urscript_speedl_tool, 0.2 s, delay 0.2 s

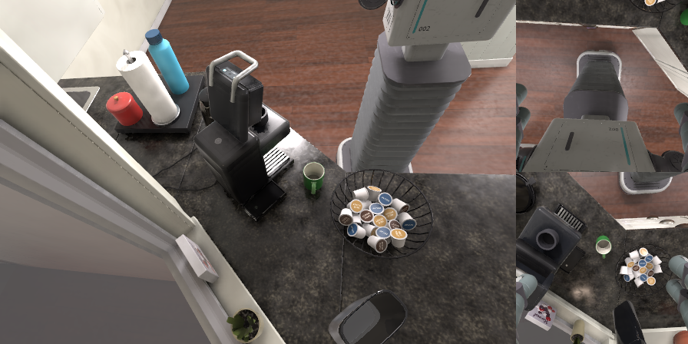R 84 294 644, 2 100 -4, 99 -3 -10, 119, tips 0 -69 146, 12 67 147, -12 67 147. L 525 281 620, 0 100 0, -99 0 11, 126, tips 0 75 145, 12 -74 147, -12 -74 147. Camera 955, -13 85 51, 99 15 0

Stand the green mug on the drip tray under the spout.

speedl(in_tool([-0.068, -0.005, 0.203, -0.40, -0.61, -0.08]), a=5) # right
rq_move(27) # right
set_thumb([0.000, -0.052, -0.018]) # right
set_index([0.000, 0.037, -0.011]) # right
set_middle([0.000, 0.037, -0.011]) # right
speedl(in_tool([-0.001, 0.006, 0.000, 0.00, 0.00, 0.00]), a=5) # left
rq_move(0) # left
set_thumb([0.000, 0.000, 0.000]) # left
set_index([0.000, 0.000, 0.000]) # left
set_middle([0.000, 0.000, 0.000]) # left
